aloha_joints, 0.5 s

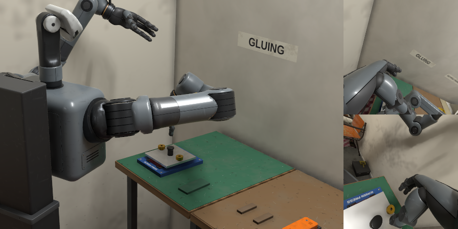R joints 77 65 -84 89 -49 59 109, 529 -88 115, 0 0 -100, -9 100 0, 69, tips 16 4 123, 27 89 125, 6 90 125, -13 40 66. L joints 65 37 -8 103 81 -87 89, 580 21 477, -21 -90 -39, -95 10 29, 96, tips 17 13 122, 29 -106 123, 6 -107 125, -18 -107 121. Torso joints 634. Camera -1000 -973 866, 82 45 -36, 49 -87 3
[1.141, 0.637, -0.134, 1.797, 1.409, -1.514, 1.561, 1.00, 0.017, 0.013, 0.122, 0.029, -0.106, 0.123, 0.006, -0.107, 0.125, -0.018, -0.107, 0.121, 1.352, 1.134, -1.466, 1.547, -0.854, 1.029, 1.900, 0.72, 0.016, 0.004, 0.123, 0.027, 0.089, 0.125, 0.006, 0.090, 0.125, -0.013, 0.040, 0.066, 0.634]

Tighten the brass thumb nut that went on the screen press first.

[1.141, 0.637, -0.134, 1.795, 1.410, -1.513, 1.559, 1.00, 0.017, 0.013, 0.122, 0.029, -0.106, 0.124, 0.006, -0.107, 0.125, -0.018, -0.107, 0.121, 1.401, 1.300, -1.418, 1.743, -0.843, 1.070, 1.995, 0.73, 0.016, 0.003, 0.123, 0.028, 0.089, 0.125, 0.006, 0.089, 0.125, -0.013, 0.040, 0.066, 0.634]
